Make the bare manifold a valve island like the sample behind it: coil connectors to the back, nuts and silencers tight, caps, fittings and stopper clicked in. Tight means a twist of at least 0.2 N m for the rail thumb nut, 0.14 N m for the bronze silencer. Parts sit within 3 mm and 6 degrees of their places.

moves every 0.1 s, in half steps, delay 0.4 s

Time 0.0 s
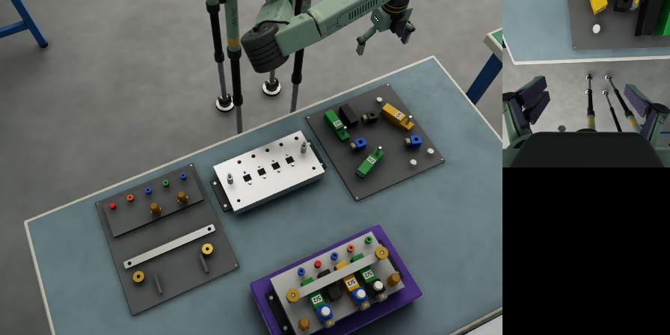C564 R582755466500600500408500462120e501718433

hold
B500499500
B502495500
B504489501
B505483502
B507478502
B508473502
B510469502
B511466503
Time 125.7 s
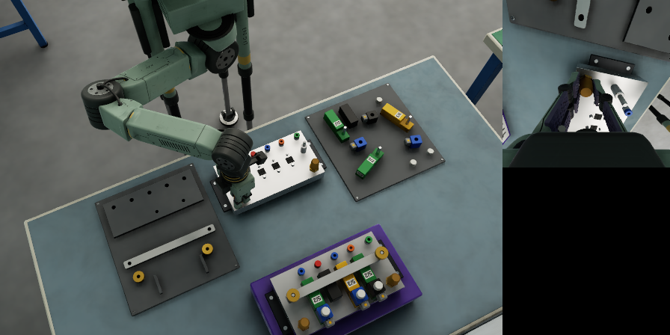C564 R484773361500600500440500580021e406731402

R500500502500600500500
R500500502500618500500
R500500502500620500500
R500500500500620500500e504474509
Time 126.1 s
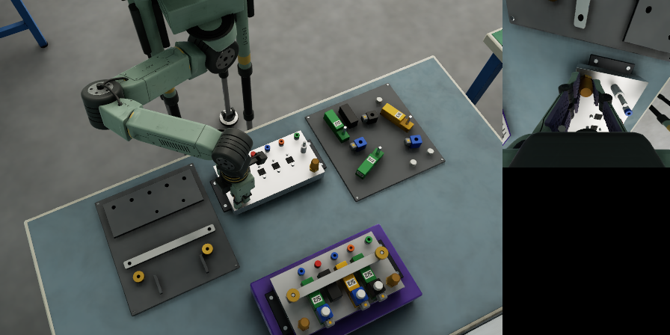C564 R484773361500600500443500582020e406729403

R500500500500622500500e503484505
R500500500500624500500e500500500
R500500500500622502500e502494501
R500500500500620502500e501500498
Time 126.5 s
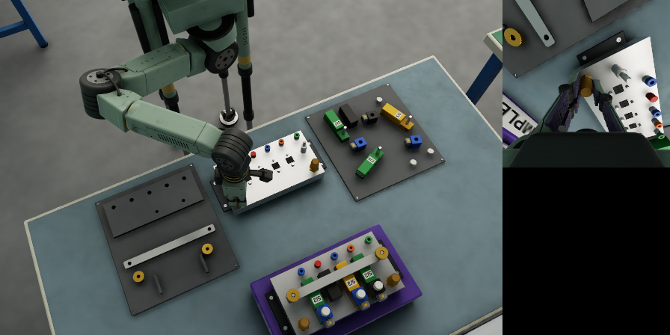C564 R484773361500600500526500597020e406722406

R500500500500624500500e500500500
R500500500500622500500e500504498
R500500500500622500500e500506498
R500502502500622502500e502498500
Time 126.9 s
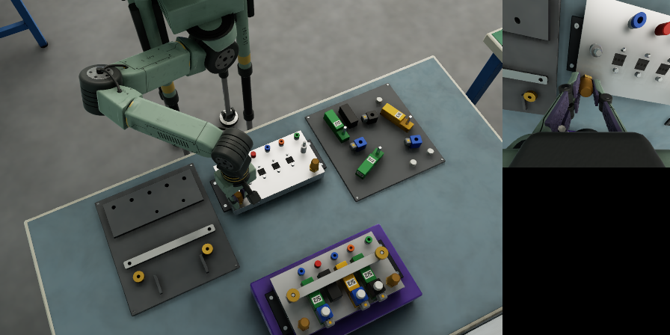C564 R484773361500600500592500540020e407721406

R500502500500614500500e502494501
R500502500500572500500
R500502500500530500500
hold
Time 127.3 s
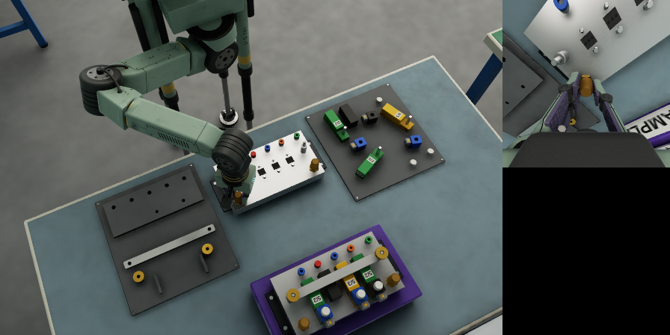C564 R484773361500600500588500453021e407721406

hold
R498500500500502500511
hold
hold
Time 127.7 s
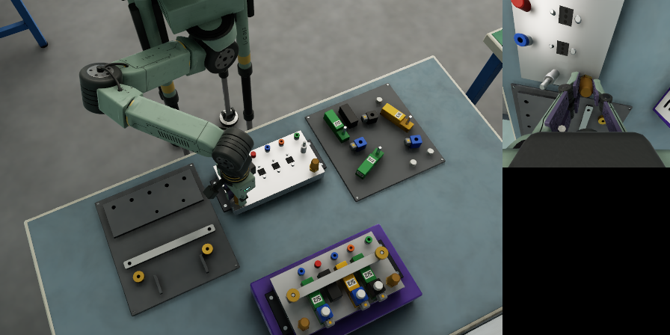C564 R484773361500600500561500421020e407720406

hold
hold
hold
R502486500e501502498
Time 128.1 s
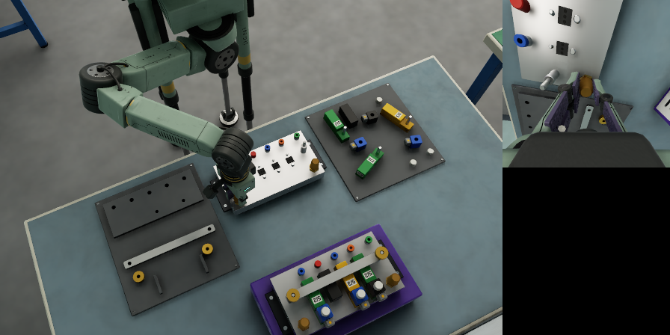C564 R484773361500600500560500420028e407720407

R502472500
R500456500
R503444503502498500500
R518448516500488500500
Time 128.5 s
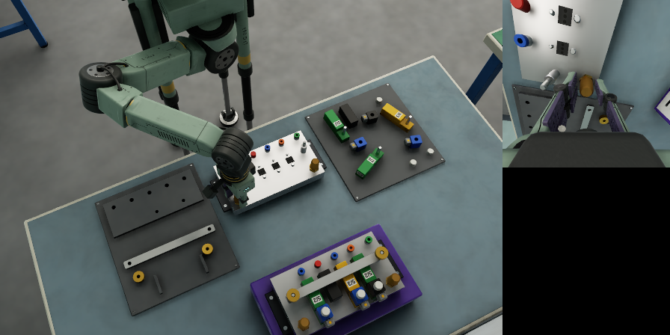C564 R484772361500600500560500420031e407720407

R541458533500476500500
R567472558500466500500
R586484576500460500500
R594494582500456500500e551494463
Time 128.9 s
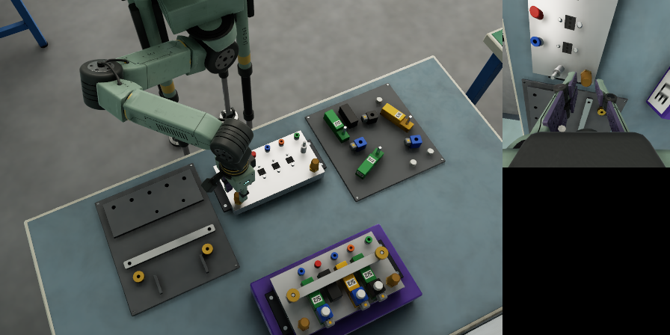C564 R487760363500600500565500424031e409716407

R596498584502454500500e564520441
R596500584502454500500e574524439
R596502584502454500500e583506451
R599500585500454500500e592490463
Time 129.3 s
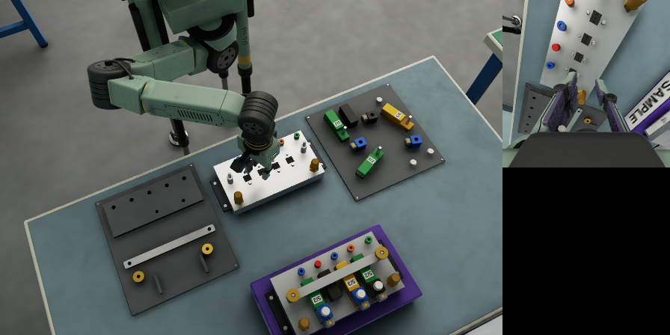C564 R503757377500600499582500443031e418713402

R597502586500454498500e598488470
R599506585501454498500e604494471
R596512584502454500500e619522463
R596520584502454500500e628532467
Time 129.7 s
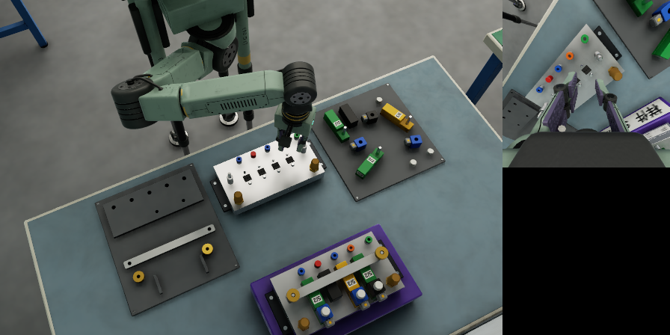C564 R523757394499600500597501474031e435714391

R596530582501454498500e623524483
R589542577500456498500e612516496
R576552568500458498500
R554554547501466498500
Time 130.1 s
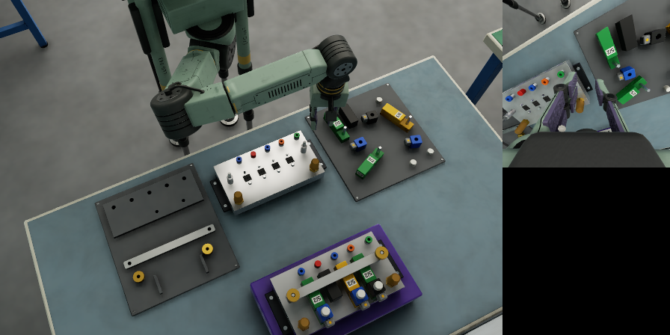C564 R544759413499600500600501508031e460717384

R531550525501476498500
R513536509
R502518501
R500504498
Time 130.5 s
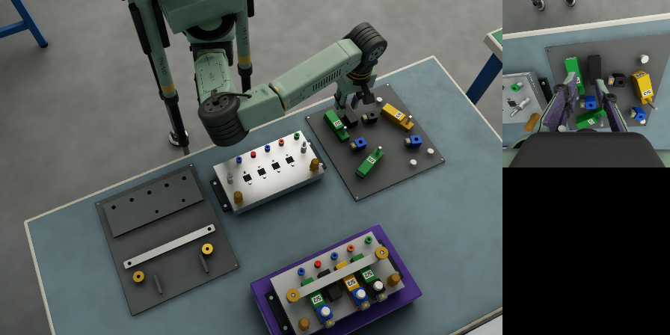C564 R561771427499600500592501539031e482721384

hold
hold
R500512498
R498524499
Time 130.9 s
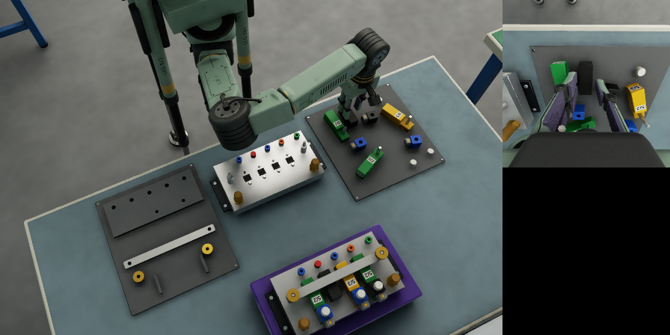C564 R562774428500600500591500542031e483723384

R498526499
R500522500
R500514500
R500508500
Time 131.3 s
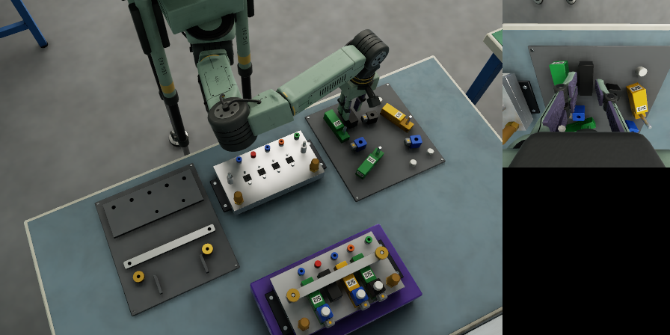C564 R561777428500600500591500542031e483724383

hold
hold
R500500500500498500469
hold
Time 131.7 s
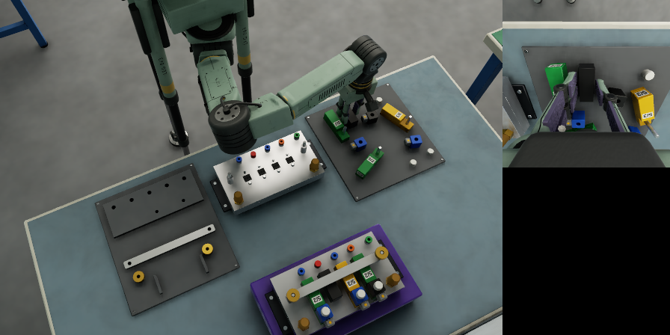C564 R561780428500600500591500542031e483725383

hold
hold
hold
hold
hold
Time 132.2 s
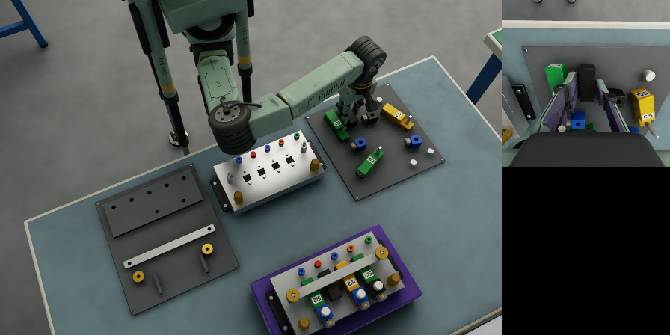C564 R561780428500600500590500543031e483726383

hold
hold
hold
hold
hold
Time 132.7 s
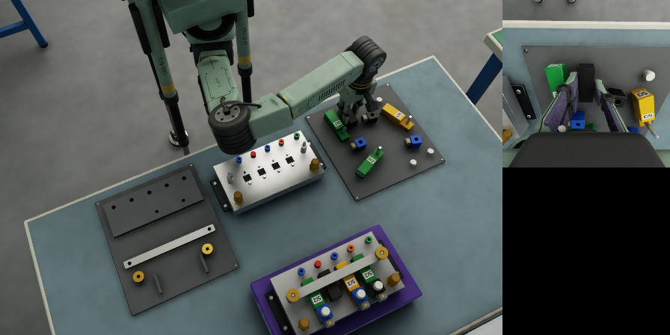C564 R561780428500600500590500543025e483726383

R500486500
R500470500
R500454500
R497442497
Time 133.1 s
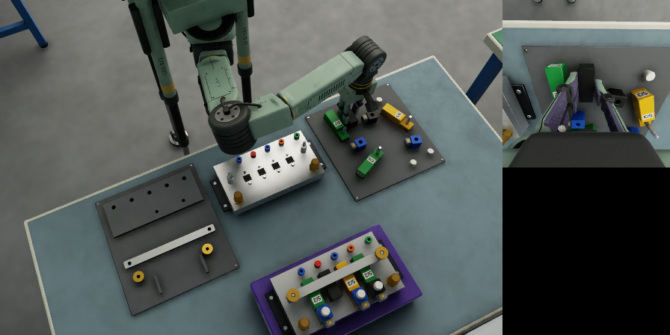C564 R561780428500600500590500543025e483726383

R480432484e478480503
R457428467e454484499
R432436447e422492494
R412450433e402502493
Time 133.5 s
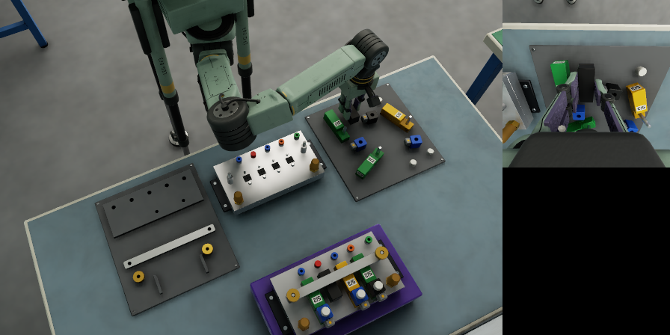C564 R561771428500600500590500543025e482722384

R402466425e389516492
R397478422e387518499
R396490420e374504516
R394498419e375502528
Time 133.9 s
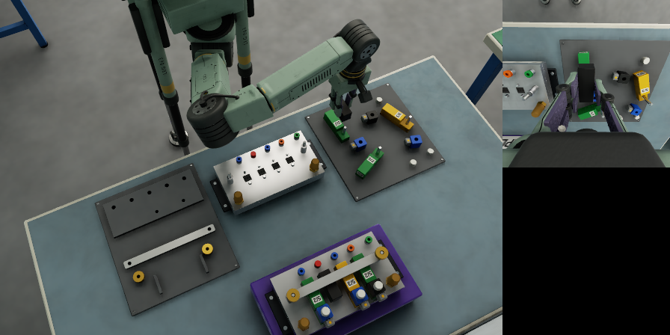C564 R548758417501600500590499543025e467720383

R394506421e378500540
R394516421e382498549
R399530424e395504550
R409542429e411524540
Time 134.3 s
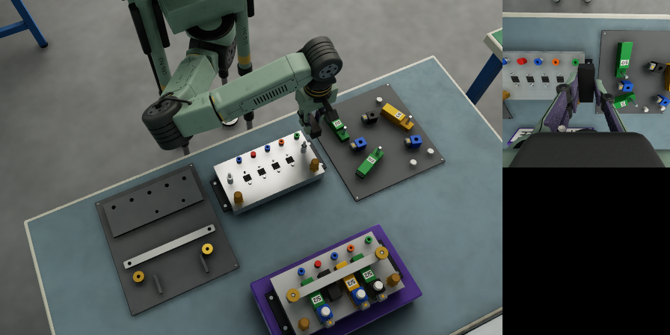C564 R526755401501600500590499543025e441722385

R434548450e437514536
R462548470e460502528
R485532487
R497516497
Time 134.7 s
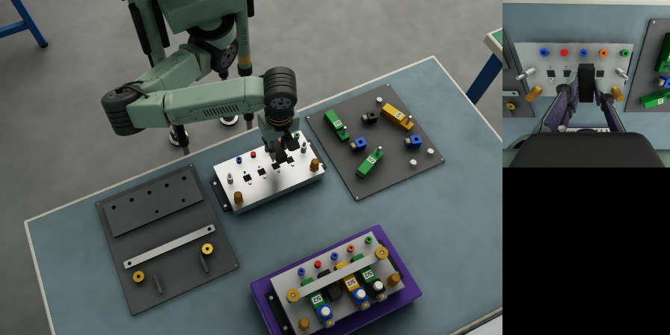C564 R504760385501600501590499543025e418725395

R500506500
hold
R500500500
hold
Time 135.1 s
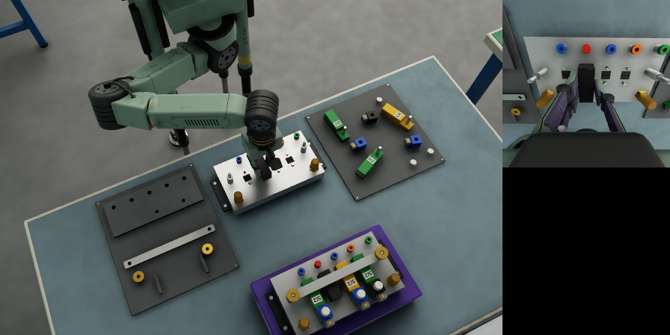C564 R499768381500600500590500543025e413726399

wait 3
R500504502
R499510502
R499510502
R500510500
R500508500
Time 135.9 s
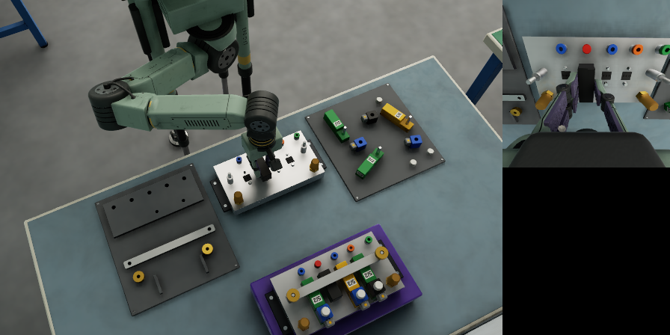C564 R499769381500600500590500543025e413726399

R500506500
R500504500
hold
hold
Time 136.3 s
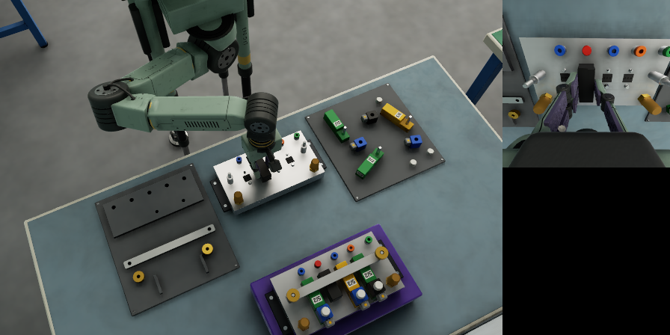C564 R499770381500600500590500543025e412727398

hold
R500502500
R500506500
R500506500
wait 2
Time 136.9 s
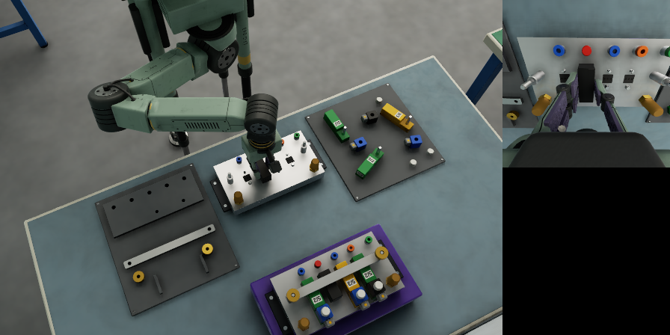C564 R499771381500600500590500543025e412727398

R500502500500502500510
R500502500500502500505
hold
hold
hold
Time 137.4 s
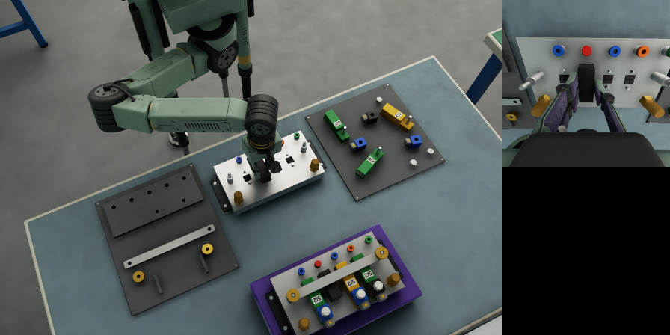C564 R499772381500600500590500543025e412728398

hold
R500486500
R500470500498500500500
R500454500
R505448503500498500508
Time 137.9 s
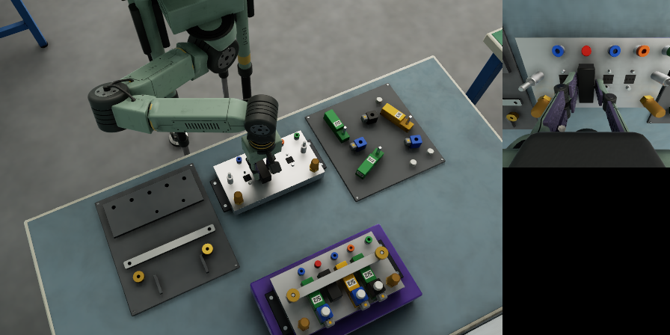C564 R499772381500600500591500542030e412728398

R522456513500496500500
R545468524500494500500
R577484539500492500500
R601494550500488500500
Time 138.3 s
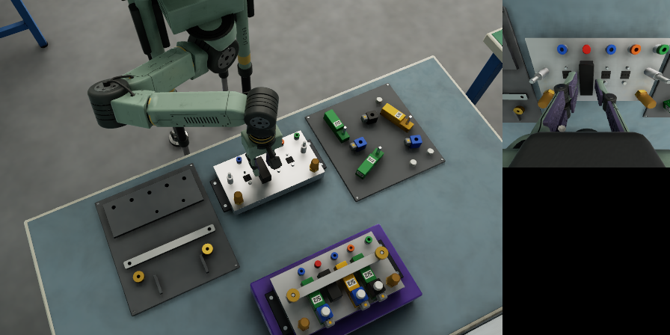C564 R499763381500600499591500542032e413723399

R610498556500486500500
R613500559500486500500e613492456
R613500559500488500500e621510454
R615502559501488498500e624504468
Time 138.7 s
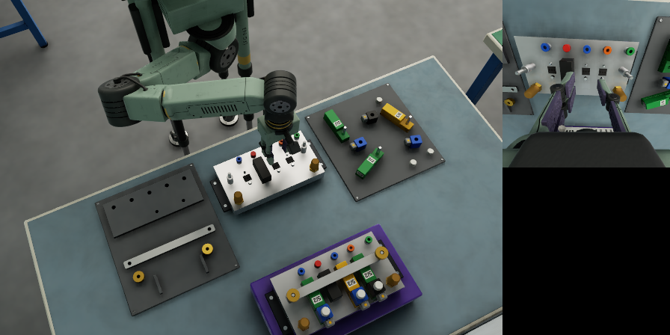C564 R514759389500600499588501548038e426717394

R613502559500486498500e620490487
R613500559500486498500e629510487
R613500559500488498500e631518495
R615504559501486498500e628508510
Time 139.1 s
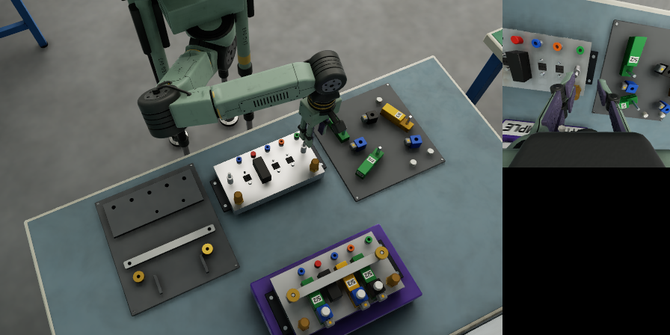C564 R539759401499600500583501556038e452715386

R615504559500486498500e621498524
R613508557500488498500
R613522557500486498500
R603534551500488498500
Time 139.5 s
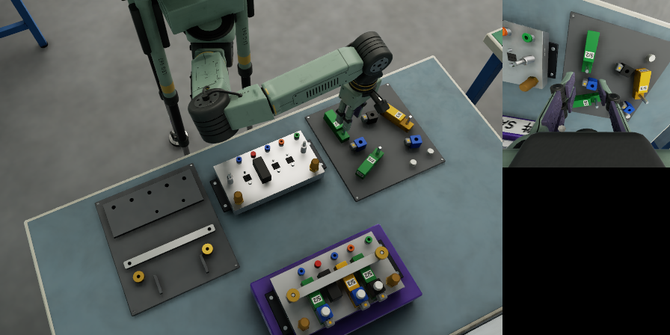C564 R564759414499600500576501565038e480717386

R575542537500490498500
R546542522500492498500
R520530507
R506516501
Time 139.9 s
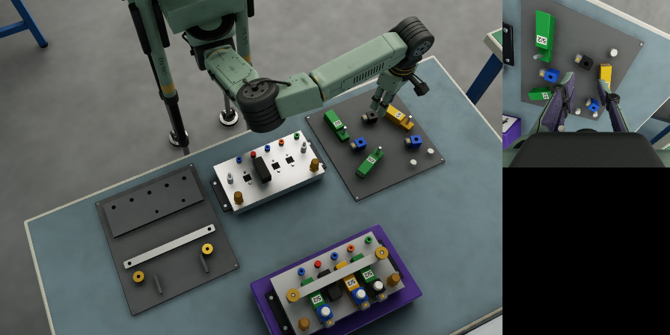C564 R587763426499600500570501572038e505718394

hold
hold
hold
R500512498501500498500
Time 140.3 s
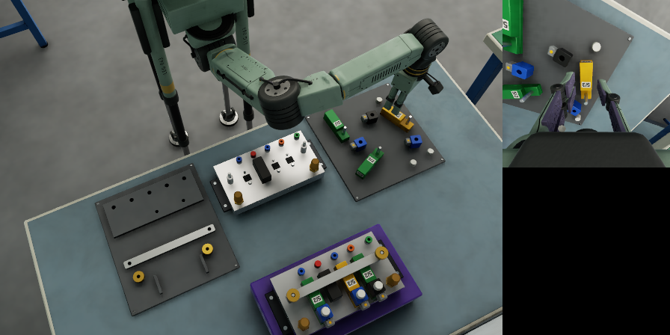C564 R593770429499600500567501574038e511721396

R501524496
R501536494
R500538498
R500534500
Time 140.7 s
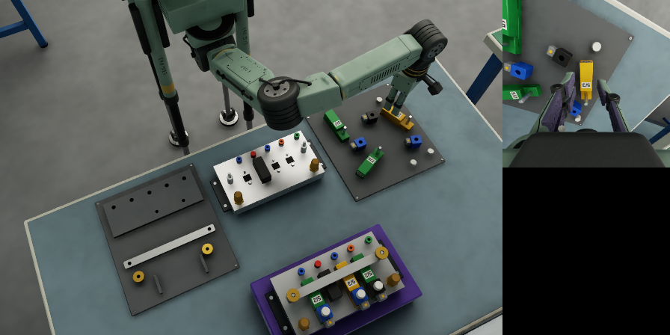C564 R593770429500600500567500574038e510721395

R500526500
R500514498
R500508500
hold
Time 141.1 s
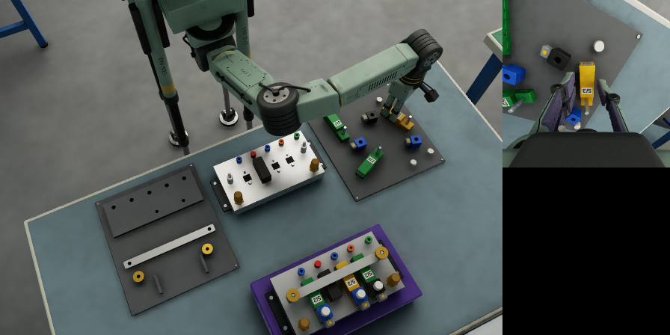C564 R593778429500600500567500574038e510725393

hold
R500500500500500500462
hold
hold
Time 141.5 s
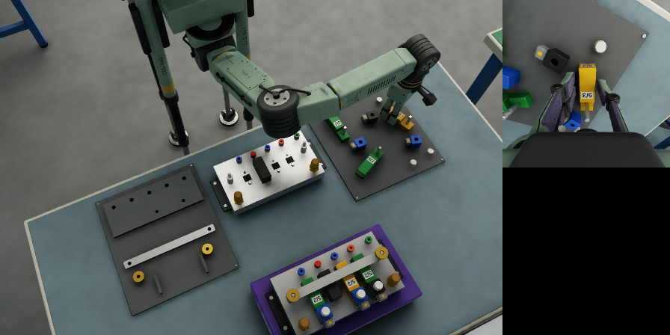C564 R593780429500600500567500574038e510726393

hold
hold
hold
hold
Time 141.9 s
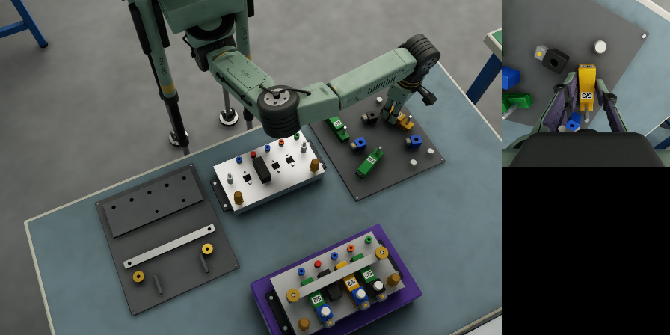C564 R593780429500600500567500574026e510726393

hold
R500486500
R498470499
R491454496500504500500
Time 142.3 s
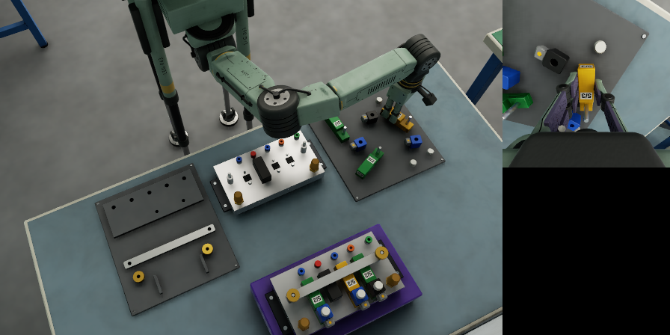C564 R593780429500600500567500574025e510726393

R479442489500506500500
R453436476500510500500
R427432462500512500500
R410442452500512500500e411478472
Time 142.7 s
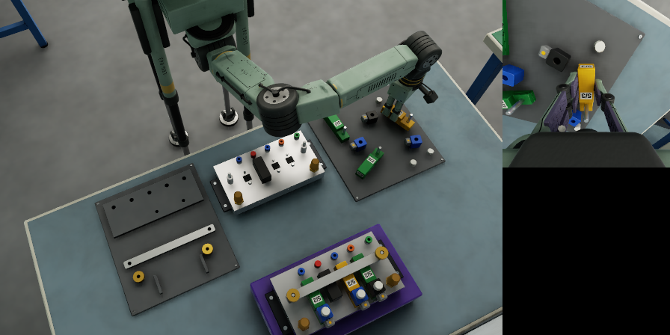C564 R591773428500600500569499573025e509723394

R404454451500512502500
R397466449500512502500
R395472447500512502500
R394478445500514502500
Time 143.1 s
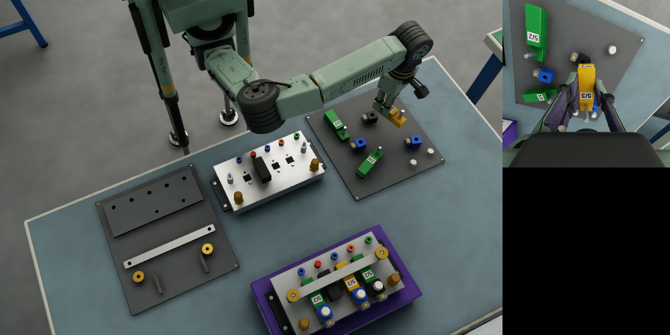C564 R578761421502600500574499568025e494717390

R394484443500514502500
R389490442500512502500e389518492
R392494444500512502500
R394500445500512502500
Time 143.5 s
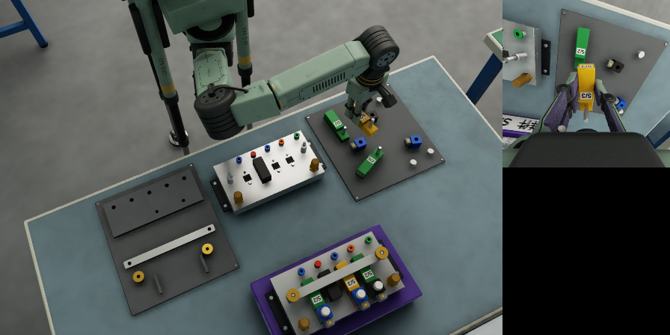C564 R556755410502600500580499560025e471715385

R394506445500512502500
R394514445500514502500
R397524447500514502500e393512536
R418536458500510502500e414508537
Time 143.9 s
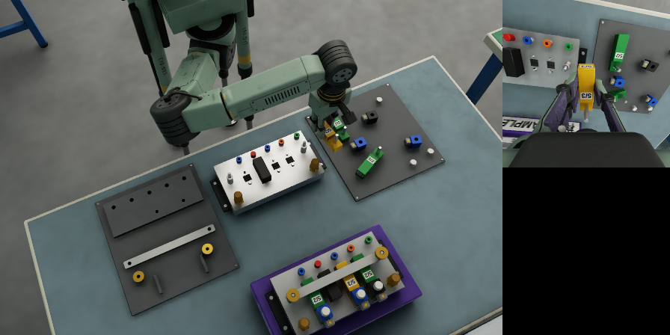C564 R533754398502600500585499552025e447719385

R441546469500508502500
R472548484
R490544494500502500500
R498528500
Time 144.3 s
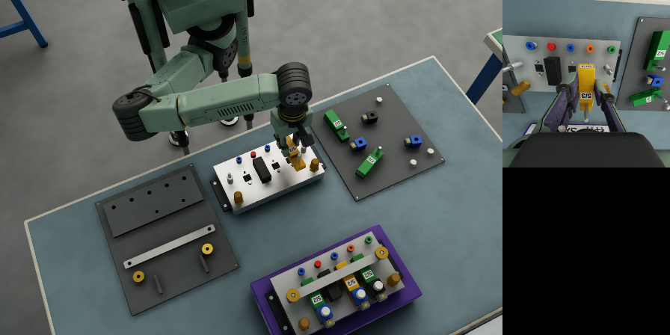C564 R511760387501600500590499544025e425723392

R500514500
hold
R500502500
hold
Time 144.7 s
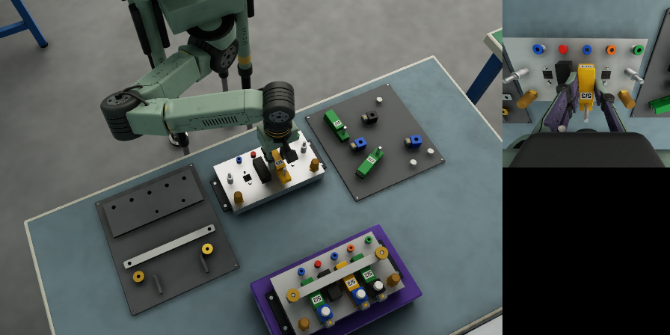C564 R508768385501600500591499542025e420728393

hold
hold
hold
hold
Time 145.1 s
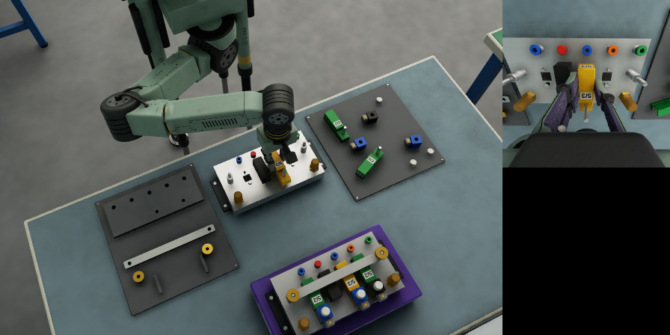C564 R508768385501600500591499542025e420728392

R502502500
R502504501499502502500
R502508501
R500510500
R500512500
R500514500
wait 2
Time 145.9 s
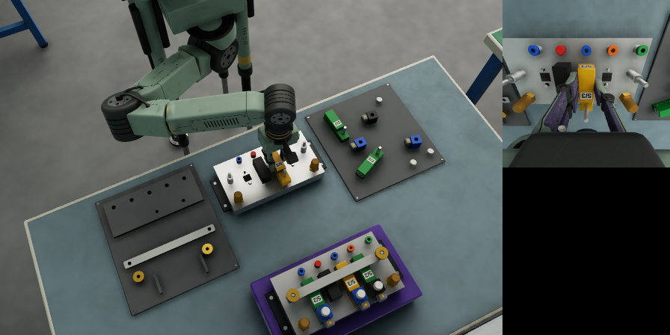C564 R509770385500600500591501542025e421728392

hold
R500502500500500500510
R500502500500500500504
hold
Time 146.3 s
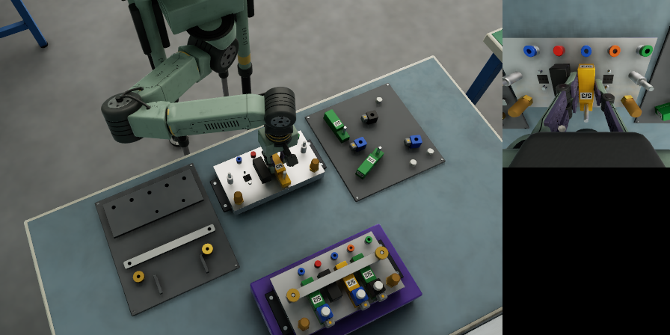C564 R509772385500600500591500542025e421729392

hold
hold
hold
R500488500
R500476500
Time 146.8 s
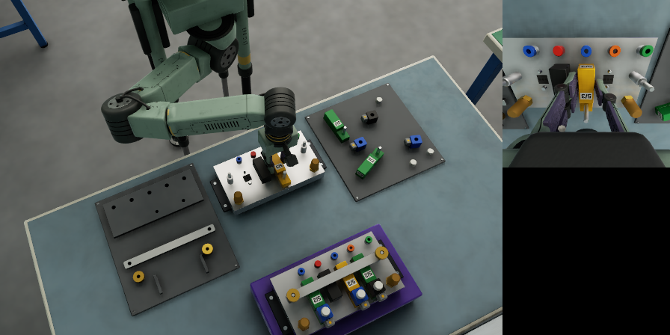C564 R509772385500600500591500542030e421729392

R500462500
R502456501500498500508
R516456515
R532462531
R556472552500498500500
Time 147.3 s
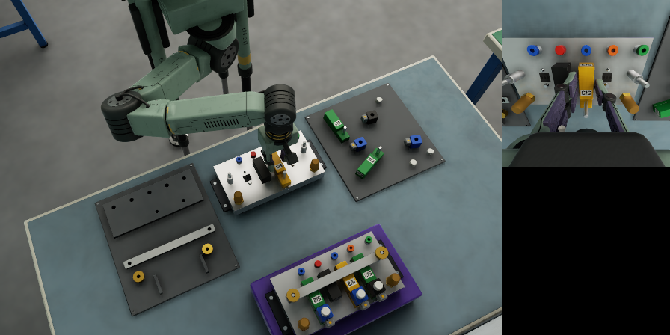C564 R509767385500600500591500542030e421727393

R574484567500496500500
R584494574502496500500
R585500578502496500500e590476480
R585506578500496498500e604504469
